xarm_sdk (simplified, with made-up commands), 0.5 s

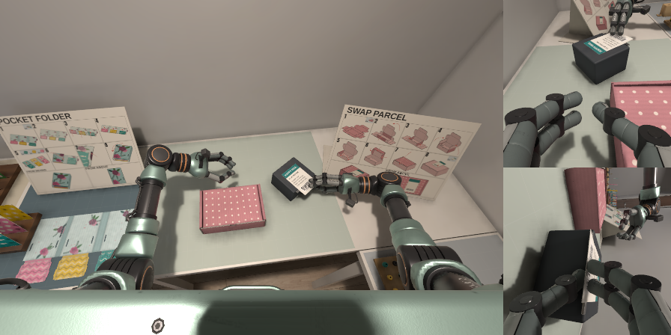R 498 -222 878, 15 96 -24, 4 24 97, 0, tips 0 -7 145, 12 7 146, -12 7 146. L 533 75 927, 19 -85 -50, -98 -14 -14, 10, tips 0 14 146, 12 -13 146, -12 -13 147. Base. Head 0 56. Camera 125 0 1545, 56 0 -83, 0 -100 0
right.set_servo_cartesian([498.5, -221.6, 877.9, 103.8, 0.1, 171.0])
right.set_gripper_position(0)
right.move_thumb(0.0, -7.5, 144.5)
right.move_index(11.5, 7.4, 146.2)
right.move_middle(-11.5, 6.5, 145.7)
left.set_servo_cartesian([532.7, 74.6, 926.9, -164.6, -58.9, -94.9])
left.set_gripper_position(69)
left.move_thumb(0.0, 14.2, 145.6)
left.move_index(11.5, -13.3, 146.3)
left.move_middle(-11.5, -13.1, 146.6)
base.move(0.0, 0.0, 0.0)
head.move(0.0, 56.1)

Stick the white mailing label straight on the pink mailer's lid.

right.set_servo_cartesian([498.7, -222.1, 885.7, 103.8, 0.2, 171.0])
right.move_thumb(0.0, 1.2, 140.9)
right.move_index(11.5, -0.1, 143.0)
right.move_middle(-11.5, 0.6, 142.9)
left.set_servo_cartesian([532.6, 74.5, 927.0, -164.7, -58.9, -94.8])
left.move_thumb(0.0, 14.8, 146.2)
left.move_index(11.5, -13.4, 146.2)
left.move_middle(-11.5, -13.0, 146.7)
base.move(-0.1, 0.1, 0.0)
